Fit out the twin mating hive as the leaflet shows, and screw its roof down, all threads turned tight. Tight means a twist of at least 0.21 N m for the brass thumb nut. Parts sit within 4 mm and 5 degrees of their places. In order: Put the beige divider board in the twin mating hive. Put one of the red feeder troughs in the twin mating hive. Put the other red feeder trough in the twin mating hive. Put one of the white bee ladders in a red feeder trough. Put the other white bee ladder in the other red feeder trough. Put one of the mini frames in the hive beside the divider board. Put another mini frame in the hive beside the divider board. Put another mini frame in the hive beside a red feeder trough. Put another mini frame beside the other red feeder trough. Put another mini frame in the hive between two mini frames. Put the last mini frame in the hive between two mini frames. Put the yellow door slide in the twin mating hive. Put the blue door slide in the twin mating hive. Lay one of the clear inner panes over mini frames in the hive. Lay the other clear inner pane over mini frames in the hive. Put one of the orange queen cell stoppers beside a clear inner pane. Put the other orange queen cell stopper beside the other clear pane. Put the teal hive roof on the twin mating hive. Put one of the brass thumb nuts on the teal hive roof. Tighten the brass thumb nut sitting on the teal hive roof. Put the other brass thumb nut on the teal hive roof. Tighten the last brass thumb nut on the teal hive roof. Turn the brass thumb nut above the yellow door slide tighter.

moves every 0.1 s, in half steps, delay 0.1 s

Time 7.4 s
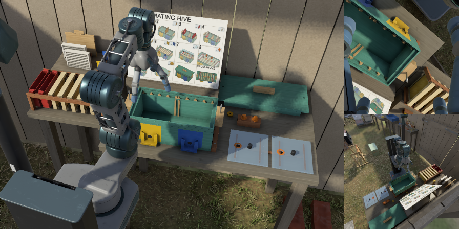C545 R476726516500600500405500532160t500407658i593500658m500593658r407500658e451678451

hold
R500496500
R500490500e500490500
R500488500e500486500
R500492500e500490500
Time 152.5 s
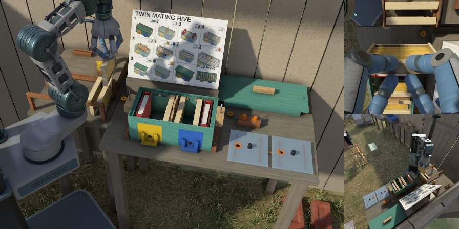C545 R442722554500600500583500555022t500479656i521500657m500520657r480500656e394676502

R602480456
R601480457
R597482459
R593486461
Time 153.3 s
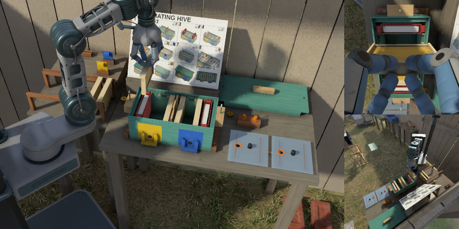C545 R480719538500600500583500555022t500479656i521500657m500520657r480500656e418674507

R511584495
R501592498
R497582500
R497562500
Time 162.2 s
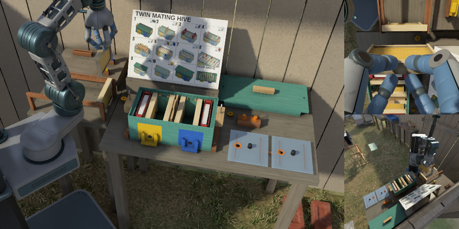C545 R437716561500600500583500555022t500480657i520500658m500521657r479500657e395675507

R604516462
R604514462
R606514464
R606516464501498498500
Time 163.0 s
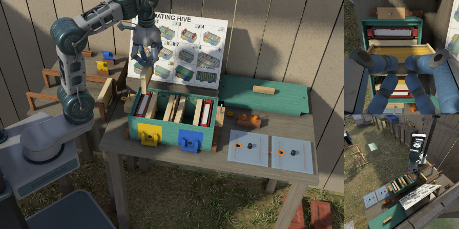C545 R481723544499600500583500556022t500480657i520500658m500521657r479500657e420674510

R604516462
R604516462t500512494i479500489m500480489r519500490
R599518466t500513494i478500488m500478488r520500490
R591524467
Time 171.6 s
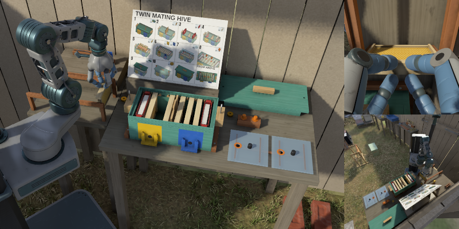C545 R429768565500600500583500556023t500479656i521500656m500521656r479500656e391675510

R500404500t500513494i480500489m500480489r520500490
R504394495t500513493i478500488m500479488r521500489
R509394484t500514493m500478488r522500488
R519402464t500515492i476500486m500477487r523500487
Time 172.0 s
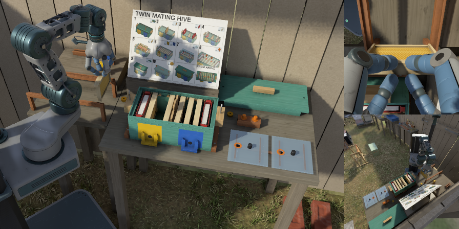C545 R429749565500600500583500556023t500479656i521500656m500521656r479500656e388676505

R530416442t500516492i475500486m500476486r524500486
R540428428t500516491i474500485m500475485r525500485
R547434423t500517491i473500484m500474484r526500485
R554436426t500518490i472500483m500472483r527500483
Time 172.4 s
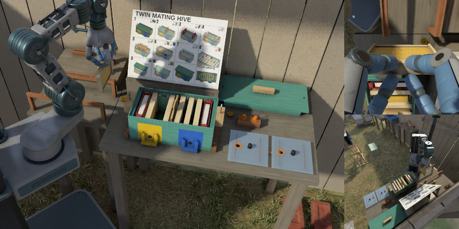C545 R435730554500600500583499556023t500479656i521500656m500521656r479500656e387678500

R564438430
R572442436t500519489i470500481m500471482r529500482
R579450439t500520489m500470481r530500481
R590468452
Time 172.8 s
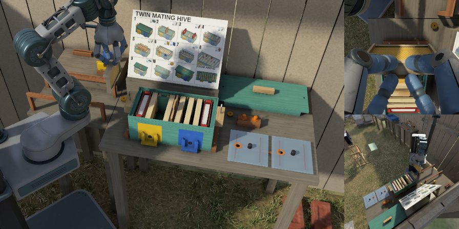C545 R447717539500600501583500556023t500479656i521500656m500521656r480500656e392677499

R601498467
R605526482
R602544496
R597554507
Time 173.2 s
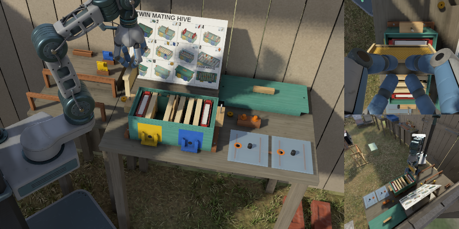C545 R467715532499600500583500556023t500479656i521500656m500521656r480500656e406674502

R595558515
R581568518
R561582515
R536582509
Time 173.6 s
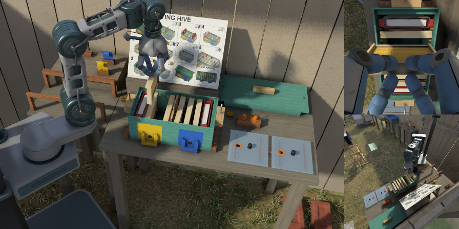C545 R486728534499600500583501556023t500479656i521500656m500521656r480500656e421674506

R516572502
R504548501
R500522500
hold
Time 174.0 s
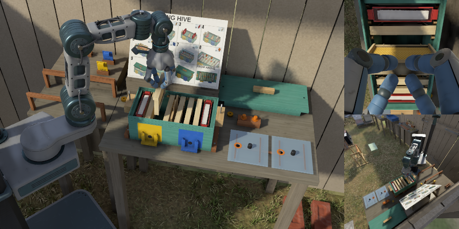C545 R491742535500600500583500556023t500479656i521500656m500521656r480500656e424674508

hold
hold
R502524501
R502550501
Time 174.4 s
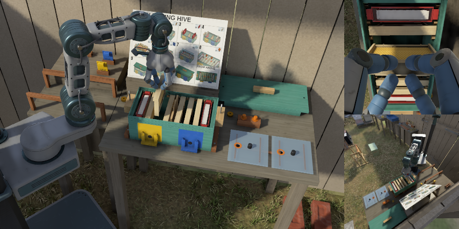C545 R491743535500600500583500556023t500479656i521500656m500521656r480500656e424674507

R500572500
R500580500
R498580499
R500574500
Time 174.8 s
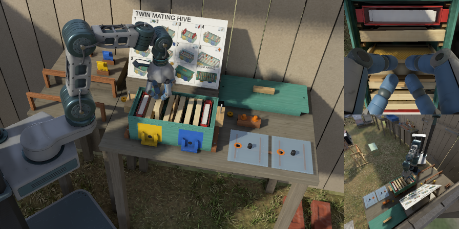C545 R491759535500600500583500556023t500479656i521500656m500521656r480500656e426675509

R500556500
R500536500
R498516499
R500504500
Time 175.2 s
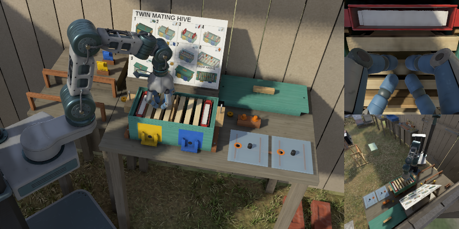C545 R491770535500600500583500556023t500479656i521500656m500521656r480500656e430675510

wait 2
Rt500517490i473500483m500473483r527500483
Rt500507495i486500492m500486492r513500492
Rt500495500i503500499m500503499r497500499
Rt500491501i509500501m500509501r491500501
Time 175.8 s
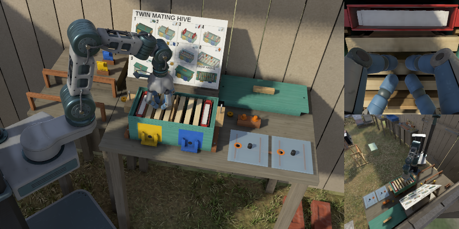C545 R491770535500600500583500556023t500479655i521500656m500521656r479500656e430675510

Rt500490503i511500502m500511502r489500503
Rt500494502i508500502m500508502r492500502
R500488500t500499501i503500501m500503501
R498466499
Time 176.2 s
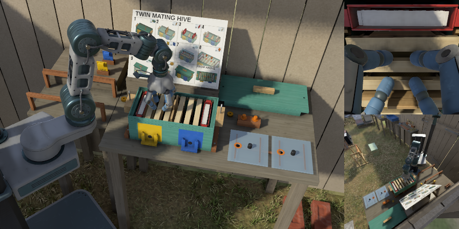C545 R491770535500600500583500556042t500469658i530500657m500530657r470500657e430675510

R498442499
R500426500
R502426501
R500440500
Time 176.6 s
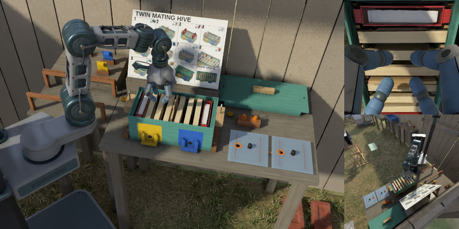C545 R491757535500600500583500556041t500470658i531500658m500530658r469500657e426674509

R500462500
R500484500
hold
hold
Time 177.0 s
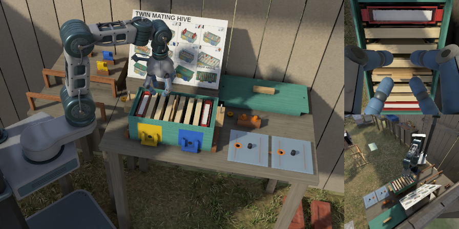C545 R491750535500600500583500556041t500470658i530500658m500530658r469500657e425674508

Rt500499500
Rt500491503i513500503m500509503r486500504
Rt500470506i543500505m500529506r454500504
Rt500452503i571500494m500550503r426500492
Rt500451497i576500479m500550498r425500479
Rt500466494i554500476m500537494r449500478
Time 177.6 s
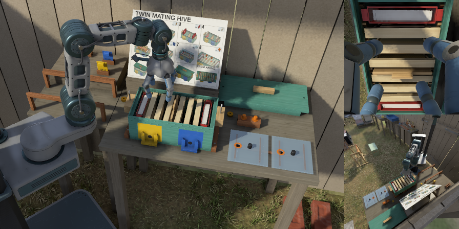C545 R491750535500600500583500556097t500440664i569500663m500556664r429500662e425674508

Rt500484495
Ri512500491r489500491
hold
R499498502500496500500t500505500m500495500
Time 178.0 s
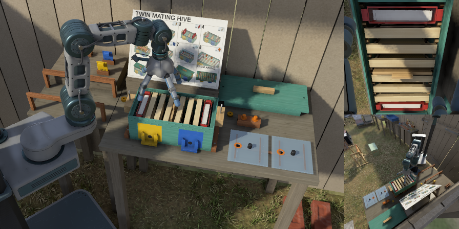C545 R491750535500600500583500556160t500407658i622500640m500592658r378500640e425674508

R487498511504486498500t500512500m500489500r499500499
R475496521507476498500t500511500m500489500
R467494528508472499500t500511499m500490499
R467496528508470499500t500511499m500490499
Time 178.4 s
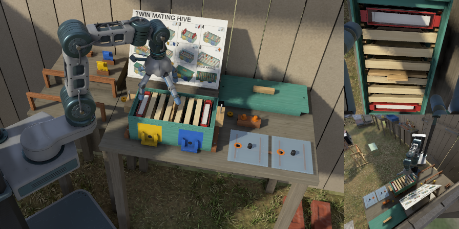C545 R488750537501600502577498564146t500418658i624500638m500583658r376500638e422674507

R469496529508470496500t500511500m500490500
R467496528508470496500t500513500m500489500
R466496530508470496500t500513500m500488500
R467496528508470496500t500512500m500489500
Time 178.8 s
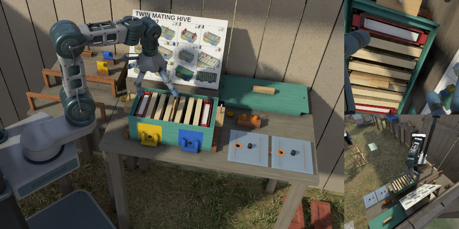C545 R481749544502600508561492579120t500432657i624500638m500571658r376500638e417674505

R467496528508470496500t500512500m500489500
R467496528508470496500t500512500m500489500
R470496528509470494500t500512500m500489500
R468496526508470493500t500512500m500488500
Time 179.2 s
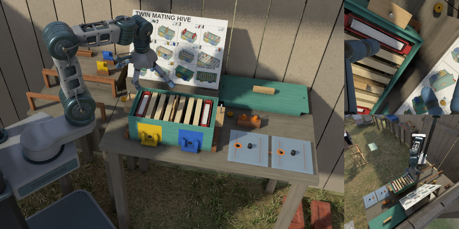C545 R474748550503599515542485590091t500448657i624500638m500558658r376500638e412674503

R467496528508470493500t500512500m500488500
R469498529508470493500t500512500m500487500
R468500526508472493500t500511500m500487500
R467498528508472493500t500505500m500487500
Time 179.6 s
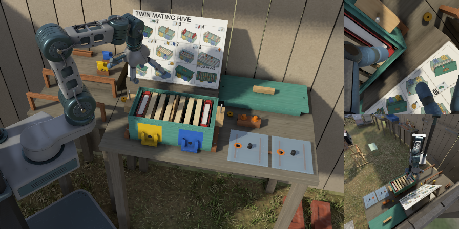C545 R468747556505598521519479596061t500463657i624500638m500544658r376500638e408674501

R467498528506470492500m500497499
R469500529507470490500t500509497i498500501m500488496r502500502
R467502528507472490500t500502500i499500500m500496500r500500499
R467502528507472490500t500505498i498500502m500489497r502500502
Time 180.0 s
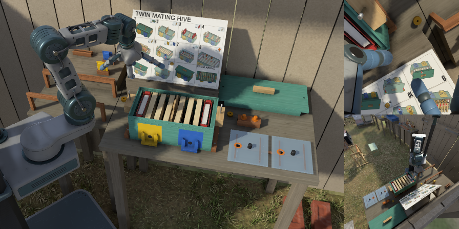C545 R461747563506596527497473596043t500471657i624500638m500533657r376500638e404675499

R467502528507472490500t500497501i501500499m500501501r499500499
R468502526507472490500m500502501
R470502528507472488500
R467504528507472488500
